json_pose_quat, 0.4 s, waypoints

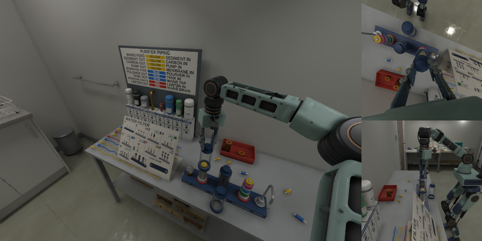R 474 268 300, 0 0 -100, -59 81 0, 36. Base. Camera 0 174 741, 75 37 -55, 44 -90 0
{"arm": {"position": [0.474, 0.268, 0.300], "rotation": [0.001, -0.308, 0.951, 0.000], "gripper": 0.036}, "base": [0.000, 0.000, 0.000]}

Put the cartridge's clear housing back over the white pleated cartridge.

{"arm": {"position": [0.474, 0.268, 0.257], "gripper": 0.022}}
